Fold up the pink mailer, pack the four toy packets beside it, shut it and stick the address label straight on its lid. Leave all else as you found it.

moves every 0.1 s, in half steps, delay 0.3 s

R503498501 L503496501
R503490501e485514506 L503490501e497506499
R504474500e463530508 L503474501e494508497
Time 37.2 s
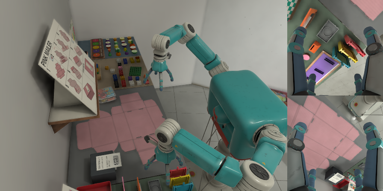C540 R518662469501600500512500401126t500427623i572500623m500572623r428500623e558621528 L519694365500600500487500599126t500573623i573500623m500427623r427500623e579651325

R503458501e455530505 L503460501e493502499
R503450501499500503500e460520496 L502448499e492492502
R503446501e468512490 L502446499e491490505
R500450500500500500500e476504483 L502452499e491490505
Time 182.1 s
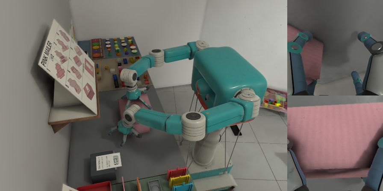C540 R488708472513599503442510419126t500399603i605500599m500602603r400500605e520662530 L469724431467592520511525404109t500561623i562500623m500439623r439500623e549658386

R486494498492502536500i502500495
R486494498492502536500i502500495 Lm500499500
R486492498492502533500i502500495
R486492498493502535500i502500495
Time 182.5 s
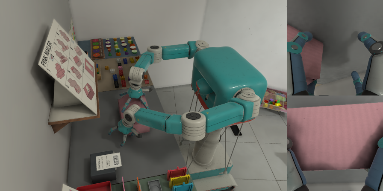C540 R485707471487599498442491419126t500399603i605500599m500602603r399500603e517661539 L469724431467592520511525404110t500561623i562500623m500438623r439500623e548658386

R488494499494502532500i502500495
R496506500497502524500i502500495
R500520500499500516500i502500495
R504526500501498511500i502500495
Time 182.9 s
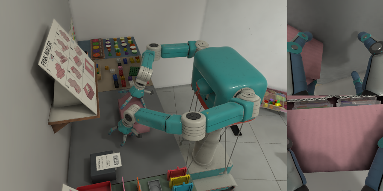C540 R482705471463593492447472420126t500399603i605500599m500602603r398500603e516660545 L469724431467592520511525404110t500561623i562500623m500438623r439500623e548658386

R508524503i502500495
R513516504502500504500i502500495
R521506505i502500495
R533498508503502501500i502500495e499492503
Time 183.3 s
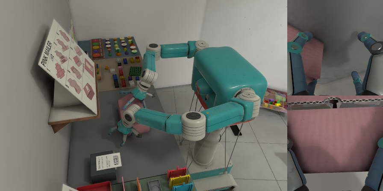C540 R483709470455588489452466419126t500399603i605500599m500602603r398500603e515662548 L469724431467592520512525404109t500561623i562500623m500439623r439500623e548658387

R547492512504502498500i499500500
R565484516503498494500i497500503
R582480518503498489500i497500503
R587480520505498484500
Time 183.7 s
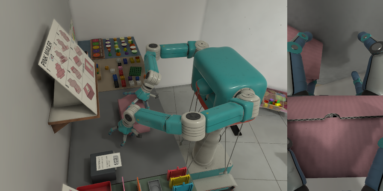C540 R488710472454588491452466419126t500399603i605500599m500602603r398500603e515662549 L469724432467592520511525404110t500561623i562500623m500438623r439500623e549658386

R577482519504500482500
R544488511503500489500
Ri503500497
hold
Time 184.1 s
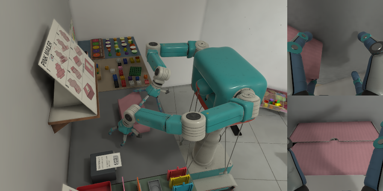C540 R506707476463593492450473417126t500399603i599500606m500602603r398500603e515661551 L469724432467592520511525404110t500561623i562500623m500438623r439500623e549658386

hold
R506522503500500496500 L499478489500498500500m500501500
R512548505502498490500 L496460479500494500500e504476495
R513558507502496487500 L498454474
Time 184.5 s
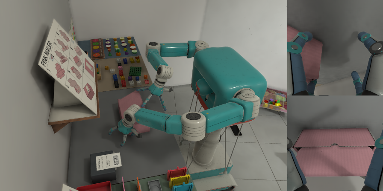C540 R509706476466594494449476417126t500399603i600500604m500602603r398500603e515660551 L469724432467592520511525404110t500561623i562500623m500438623r439500623e549658386

R513556507502496487500 L504456473500498500500
R509546504502498490500 L509460470
R505534502503500492500 L509458470
R504530503503500492500r502500502 L511458469
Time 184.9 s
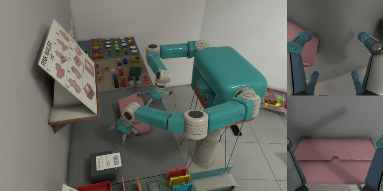C540 R511716478472596494449480416126t500399603i601500603m500602603r398500602e515665552 L469717427467592519514525404109t500561623i562500623m500439623r439500623e550654385

R504526503501500493500 L511460474
R501516502 L508476485
R500506500501500497500m500499501 L503490494
hold
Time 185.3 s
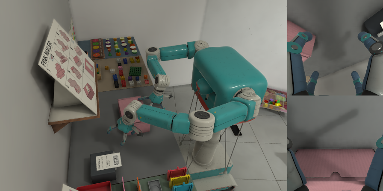C540 R513723478478597495449484416126t500399603i601500603m500602603r398500603e515670552 L470708420467592519514525404109t500561623i562500623m500439623r439500623e553650380

hold
hold
hold
hold
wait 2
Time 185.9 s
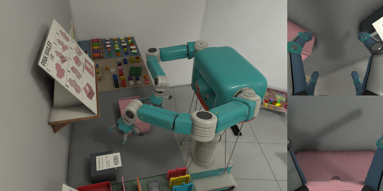C540 R513725478478597495449484416126t500399603i601500603m500602603r398500603e515672552 L471706419467592519514525404109t500561623i562500623m500439623r439500623e554649379

hold
hold
Rm500499501
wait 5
R497456504 L514498488491508509500t500495500i495500500m500505500r505500500
R492418506501498497500e496448505 L527500475481518519500t500488500i488500500m500512500r512500500
R483426511505484502500 L534498471477520521500m500512500r512500500
R474460516509470504500m500501499r499500499 L534498474477520521500t500492500i488500500m500512500r512500500e536480465
R464480521509466504500 L531500473477522521500t500496500i488500500m500512500r512500500e539480466
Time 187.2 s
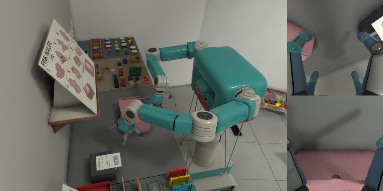C540 R512722478479598495449485416126t500399603i601500603m500601604r399500604e515670552 L472707418465592517511522403107t500560623i561500623m500440623r440500623e556648377

R459486521509464504500 L532500470477522521500t500496500i488500500m500512500r512500500
R460486523510464506500 L532498470477520521500t500495500i488500500m500512500r512500500
R460488523510464506500 L533500472479520520500t500493500i488500500m500512500r512500500
R460488523510464506500 L533502472479522520500t500490500i488500500m500512500r512500500
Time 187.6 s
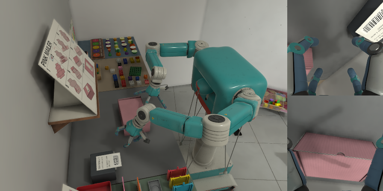C540 R506711482477597496465488407126t500399603i601500603m500602603r399500604e515662556 L478707411452587509492506400081t500549623i546500623m500454623r454500623e564644369

R459488521510464506500 L532500470477522521500t500488500i495500500m500505500r505500500
R459486521510466506500 L532500470477520521500t500488500i494500500m500505500r505500500
R460486523509466504500 L531500473477520521500t500497499i495500499m500505499r505500499
R460488523509464504500 L528502472477520521500t500489496i480500493m500520493r520500493
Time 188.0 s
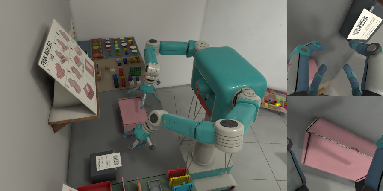C540 R497709487475597497493495400126t500399603i601500603m500602603r399500604e515659560 L485707405439579503477487404059t500541623i532500623m500468623r468500623e573643361

R460488523510464506500 L526502471477520521500t500497499i497500499m500503499r503500499
R460486523510464506500 L516506474480520522500t500488497i487500495m500512495r512500495
R460486523510464506500 L501510475483518524500t500501502i509500503m500491503r491500503
R460488523510464506500 L470520477489512531500t500501502i508500503
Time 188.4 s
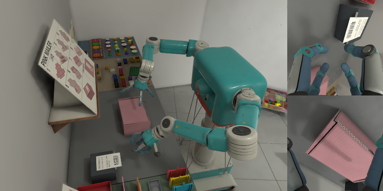C540 R488707492472596496520502402126t500399603i601500603m500602603r399500604e515658565 L491708398427569501466466412040t500530622i523500622m500477622r477500622e582644355

R460488523510464506500 L444528479493510535500t500504502
R457488522512466505500 L430536482496510536500
R460488523512464505500 L433534483498508535500
R462486522510464506500 L460520489499504523500
